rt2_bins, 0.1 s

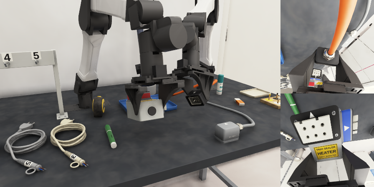R 442 -177 116, 26 -2 -96, -2 100 -3, 70. L 377 38 97, 41 -21 -89, 90 26 35, 60. Camera 937 -392 347, -88 34 -33, 36 93 -1

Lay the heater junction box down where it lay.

0 130 138 125 129 132 132 54 118 121 128 125 131 118 86
